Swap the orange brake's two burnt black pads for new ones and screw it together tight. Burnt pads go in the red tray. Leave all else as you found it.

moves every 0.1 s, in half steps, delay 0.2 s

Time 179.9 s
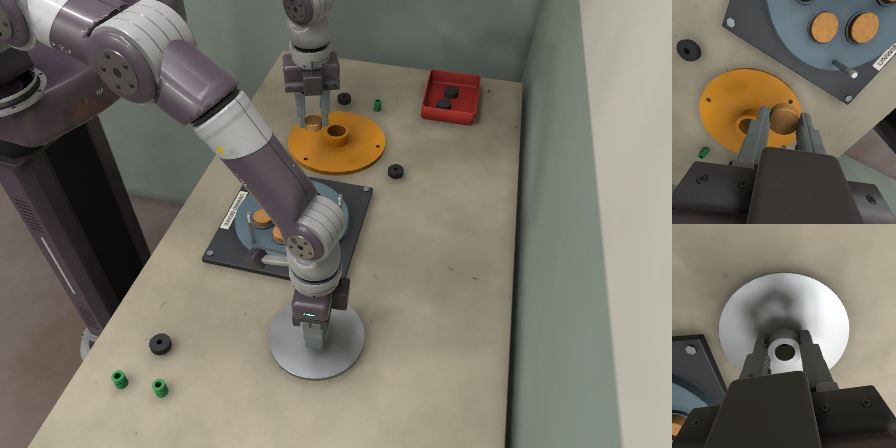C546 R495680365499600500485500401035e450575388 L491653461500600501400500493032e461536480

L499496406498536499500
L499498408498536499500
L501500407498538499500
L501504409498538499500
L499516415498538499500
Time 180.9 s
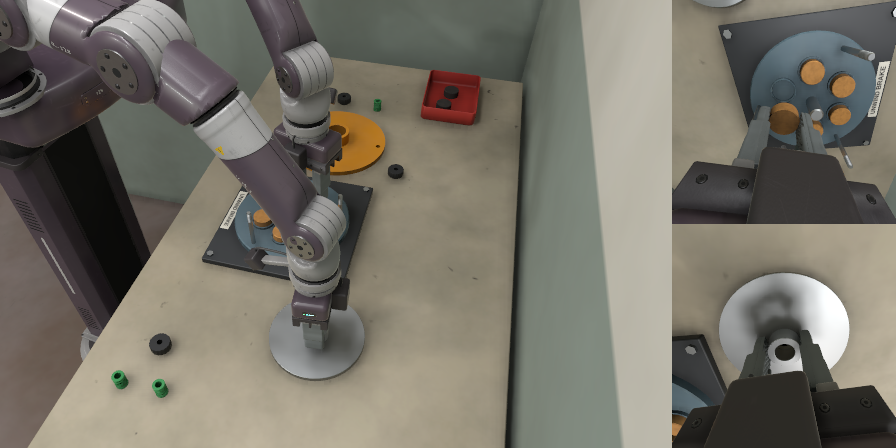C546 R495680365500600500485500401035e450575388 L491659416500600501415499553032e459554455

L499532504
hold
hold
hold
L499502502
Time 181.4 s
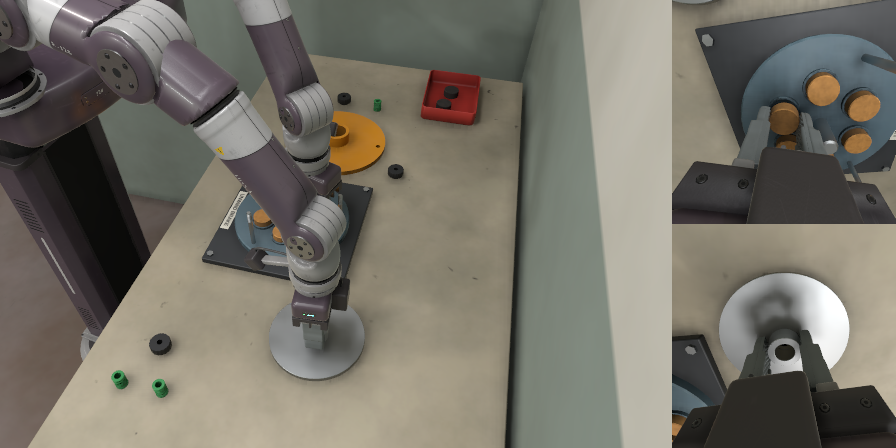C546 R495680365500600500485500401035e450575388 L491672416500600500416500554032e461564453

L499506502
L499512504
L499518504
L499514502
hold
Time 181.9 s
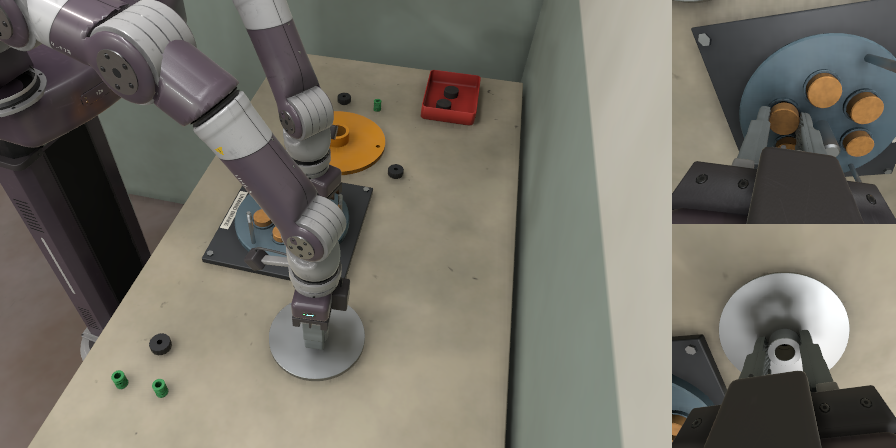C546 R495680365500600500485500401035e450575388 L491673416500600500416500554032e461565453

hold
L498502501500500500511
hold
hold
hold
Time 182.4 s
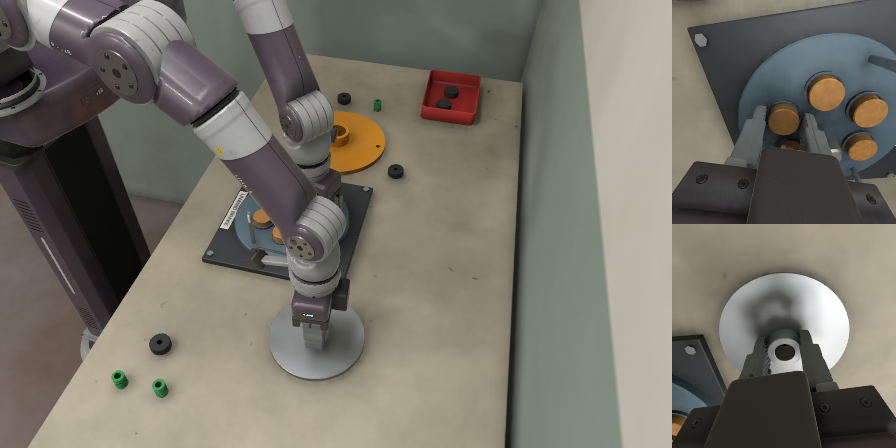C546 R495680365500600500485500401035e450575388 L491675416500600500416500554043e461567452

R498492501 L499492504
R498464501 L499466504
R498428506 L499434502
R497400524499498498500 L498406501
R488388549499496498500 L497398512500500500529
R483400574500496500500 L503416542500504500500
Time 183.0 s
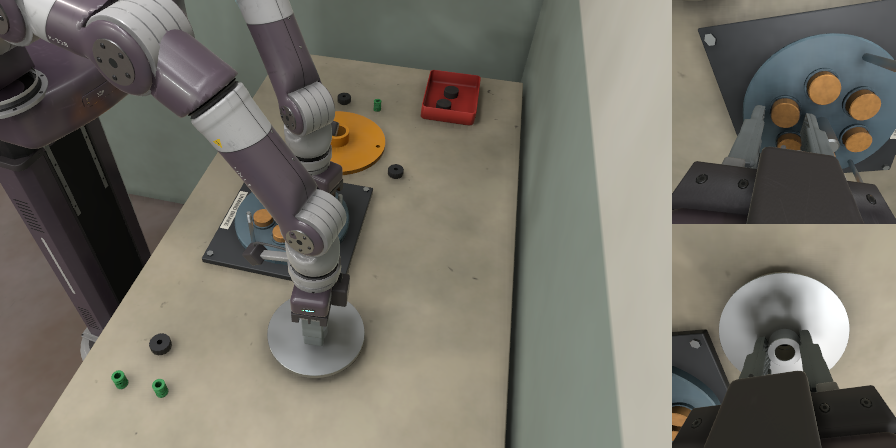C546 R495677365499600500485500401035e449570388 L491671416500600500416500554043e461561454

R482420593499496502500 L511448580500506500500
R479442604499496502500 L514480604500508500500
R478448606500494500500 L517500611502508501500
R475456609502494501500 L516512613502508501500
R475462611 L514518614502508501500
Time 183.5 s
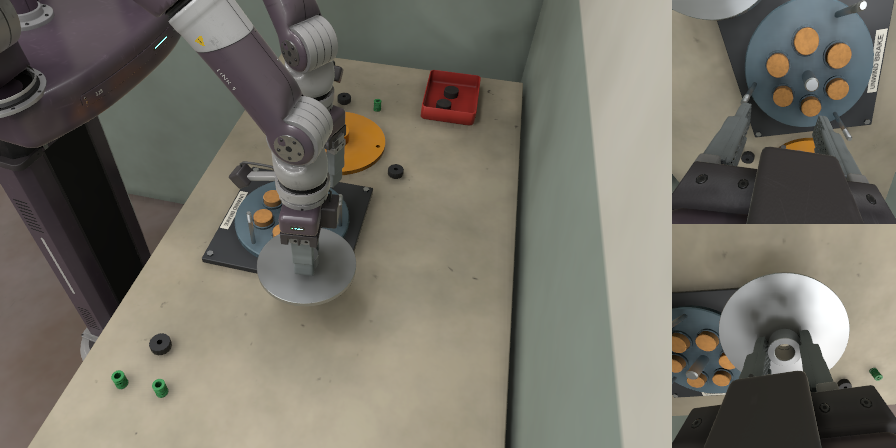C546 R491655384500600499488499401035e445548400 L493652429500600499418501557072e460544464

R475470611500496500500 L514522614500508500500
R475480611500494500500 L514528612500510500500
R476496607500494500500 L515532610502510499500
R477512595 L513534608502508499500
R485530560502498501500 L512538603502508499500
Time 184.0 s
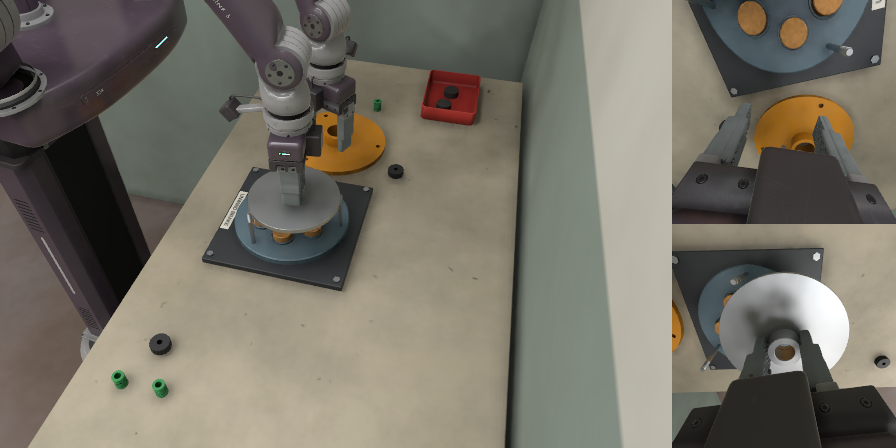C546 R485648412500600499492499400035e440538417 L497658458500600499422500563072e466542478

R493538523 L511542594500508500500
R498534501500498500500 L508538573500508500500
R499522498 L504530551502508499500
R498508499 L501516527
hold
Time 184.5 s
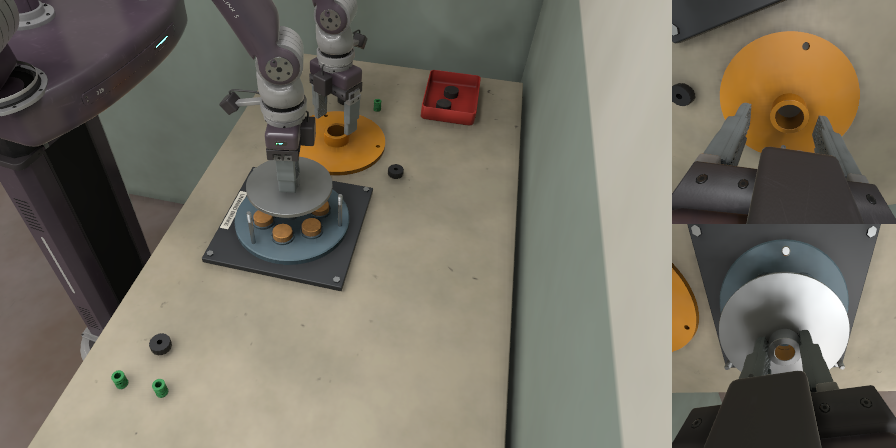C546 R483657425500600500494500400035e443543424 L501668482499600499427500569072e474547492

hold
hold
hold
hold
L496498499
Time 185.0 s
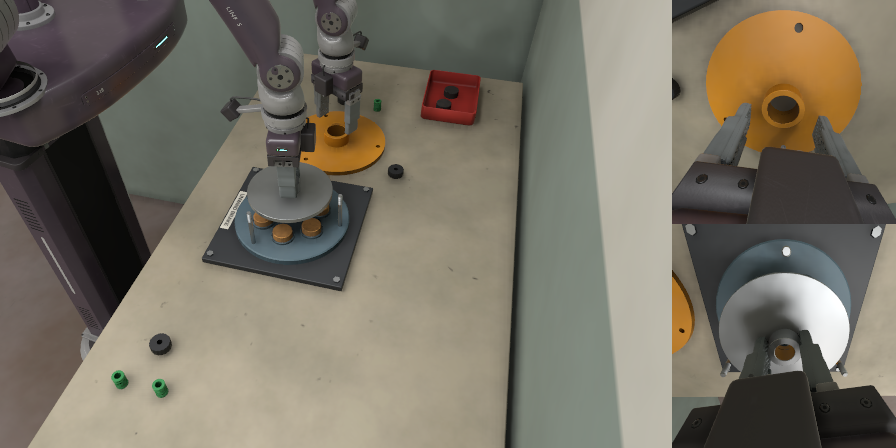C546 R483659425500600500495500400035e444544424 L502670486500600500429500570072e475549493

hold
R496490499
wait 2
R498492499
R498498499 L498506499
R498506499 L498522499
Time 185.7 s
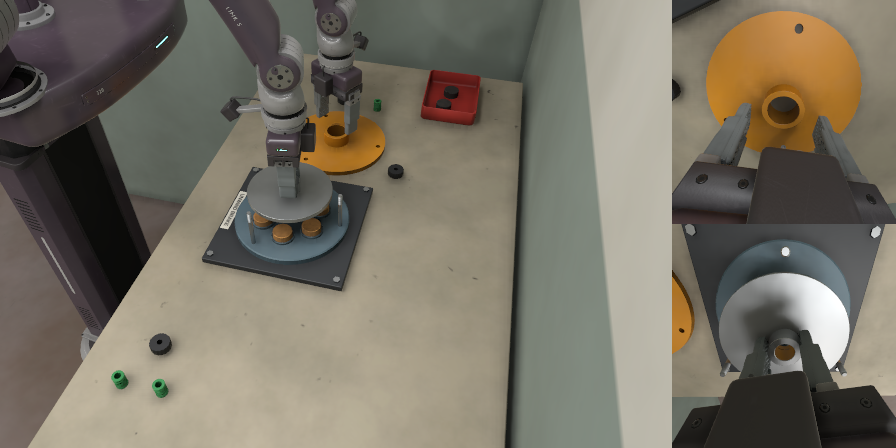C546 R483659425500600500495500400035e444544424 L501670486500600500429500570072e475549493

R498514499 L498536499
R498518499 L496540499
R496514501 L496532499
R496504499 L496518501
L498508501
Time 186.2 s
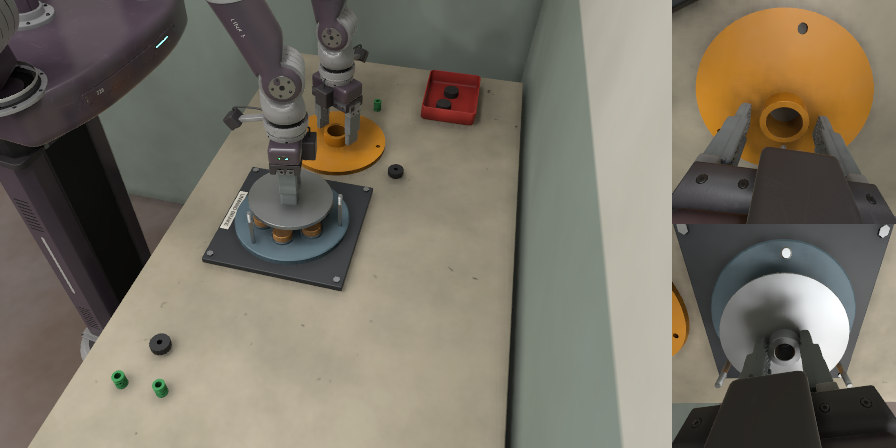C546 R483664425500600500495500400035e445547424 L501677485500600500429499570072e478554492

hold
hold
L498496499500500500460
L498498499500500500460
L498498499500500500460
